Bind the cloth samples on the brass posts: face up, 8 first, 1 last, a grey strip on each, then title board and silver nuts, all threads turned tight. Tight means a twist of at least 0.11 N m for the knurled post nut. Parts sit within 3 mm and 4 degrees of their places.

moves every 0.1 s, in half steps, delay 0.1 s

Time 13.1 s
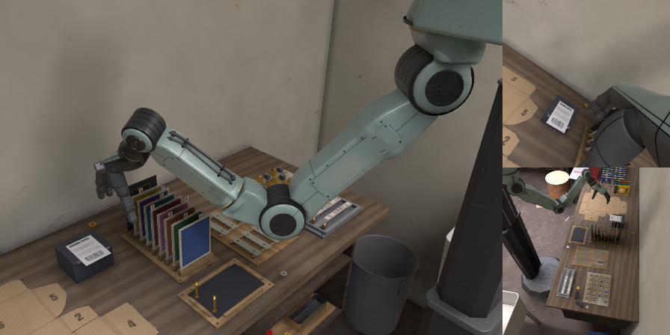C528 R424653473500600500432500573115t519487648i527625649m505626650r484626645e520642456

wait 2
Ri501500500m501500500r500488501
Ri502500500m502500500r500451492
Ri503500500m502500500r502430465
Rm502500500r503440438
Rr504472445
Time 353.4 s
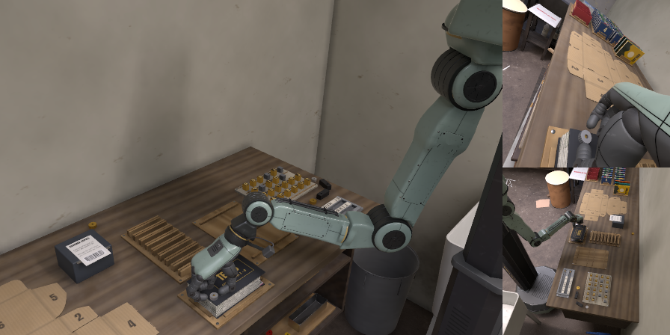C528 R481714462500600500409500459015t522532628i523580630m508553589r487548580e591672485

hold
Rt500502500i500498500
Rt501505500i501495500
hold
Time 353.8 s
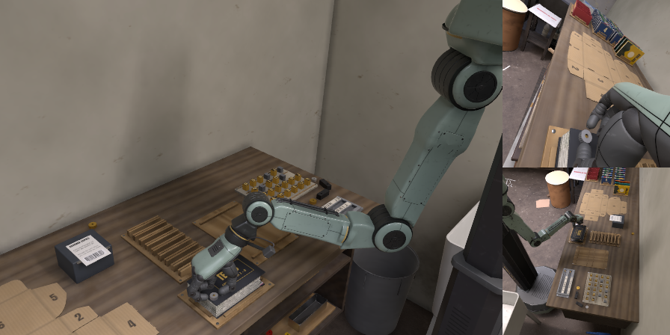C528 R481714462500600500409500459014t522533628i523579630m508553589r487548580e592672485

R500500500i500495500
Ri500495500
Rt500501500i501495500
Rt500497500i501495500
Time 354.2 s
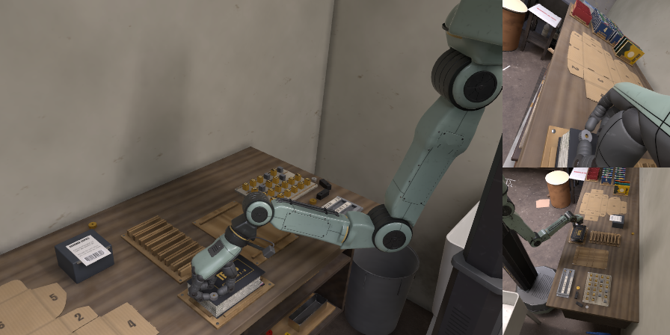C528 R481714462500600500409500459007t523537629i524573631m508553589r487548580e591672485

Rt500501499i500498499
Rt501506498i501495497m500500497r500500497
Rt501510496i502491495m500500496r500500496
R502500500500508500500i502491495
R502500500500530500500t501510496i502489495m500500496r500500496
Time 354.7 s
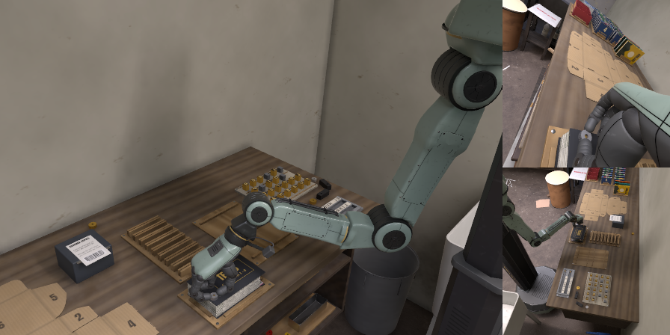C528 R481714462500600500409500460004t523538628i525571630m508553586r487548576e591672485

R502500500500550500500m500500496
R502500500500558500500m500500496r500500497
R504502500500560500500m500500496r500501497
R504502500502560500500m500500496r500501497
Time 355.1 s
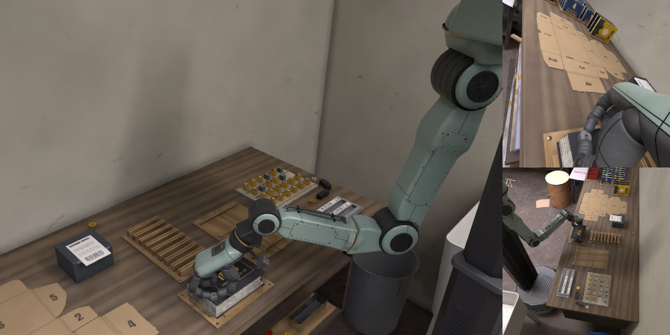C528 R482714463500600500400500495004t522539628i525570630m508553581r487548573e594672483

R504502500502560500500
R502502498500562500500m500500497r500501497
R502502498500566500500
R502502498502570500500
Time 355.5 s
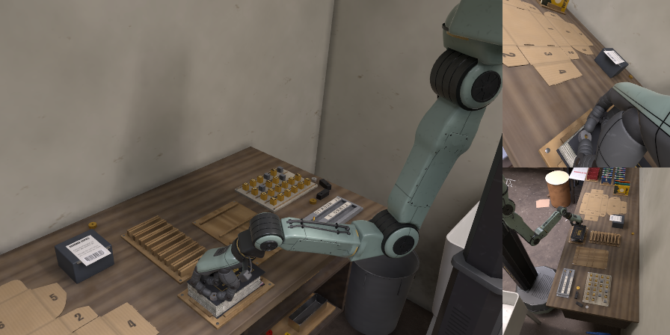C528 R482714463500600499409500541004t522539628i525571630m508553577r487550569e593672480

R502502498502564498500i501490495m500501499r500502499
R502500498500538498500
hold
R500500500500502500500
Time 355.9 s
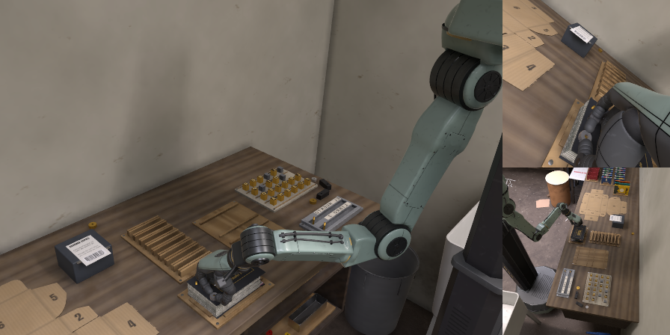C528 R483714463500600500430500572005t522539628i525570630m508554576r487552568e587670475

hold
hold
R500502498500524500500
R502502498500550500500
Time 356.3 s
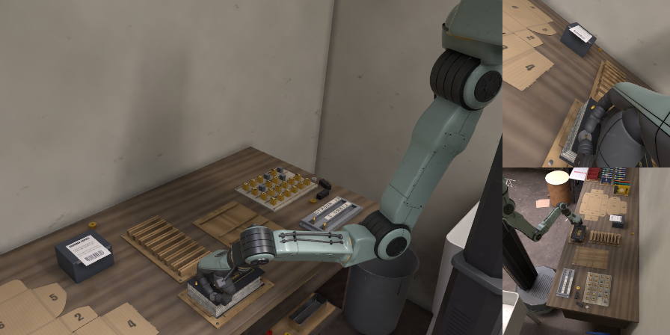C528 R483714463500600500431500572005t522538628i525570630m508554576r487552568e586669475

R502502498500560498500
R502500498500562498500
R502500498502562500500
R502500498500558500500
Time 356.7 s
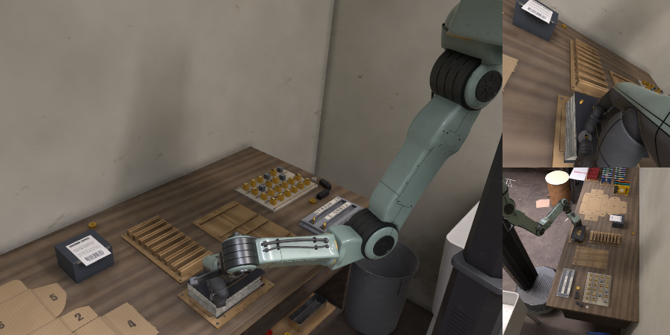C528 R483714462500600500471500596005t521539628i525571631m508554576r487552568e576665469

R502500498500536498500
hold
hold
R500500500500498500500t504508497i501492496
